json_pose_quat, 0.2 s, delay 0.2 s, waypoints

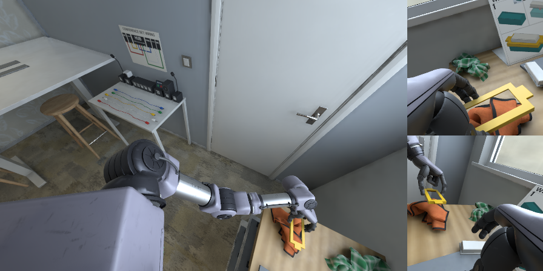R 456 -182 141, 13 36 -92, 96 17 20, 67, tips 15 8 124, 24 90 126, 5 89 125, -11 40 66, -27 38 59. L 614 75 109, -18 -30 -94, -85 53 0, 52, tips 15 -14 124, 24 -81 125, 5 -81 125, -12 -43 56, -28 -40 50. Base. Camera 170 74 870, 8 61 -79, 99 -13 0
{"right": {"position": [0.456, -0.182, 0.141], "rotation": [0.064, -0.617, -0.762, -0.185], "gripper": 0.067, "thumb": [0.015, 0.008, 0.124], "index": [0.024, 0.090, 0.126], "middle": [0.005, 0.089, 0.125], "ring": [-0.011, 0.040, 0.066], "little": [-0.027, 0.038, 0.059]}, "left": {"position": [0.614, 0.075, 0.109], "rotation": [0.156, 0.477, -0.860, 0.088], "gripper": 0.052, "thumb": [0.015, -0.014, 0.124], "index": [0.024, -0.081, 0.125], "middle": [0.005, -0.081, 0.125], "ring": [-0.012, -0.043, 0.056], "little": [-0.028, -0.040, 0.050]}, "base": [0.000, 0.000, 0.000]}

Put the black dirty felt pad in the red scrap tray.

{"right": {"position": [0.384, -0.298, 0.123], "rotation": [0.061, -0.861, -0.474, -0.174], "thumb": [0.015, 0.005, 0.124], "index": [0.024, 0.088, 0.126], "middle": [0.005, 0.088, 0.125], "ring": [-0.012, 0.040, 0.067], "little": [-0.027, 0.038, 0.060]}, "left": {"rotation": [0.156, 0.478, -0.860, 0.088], "gripper": 0.038, "thumb": [0.020, -0.060, 0.108], "index": [0.022, -0.055, 0.119], "middle": [0.005, -0.056, 0.117], "little": [-0.027, -0.040, 0.051]}}
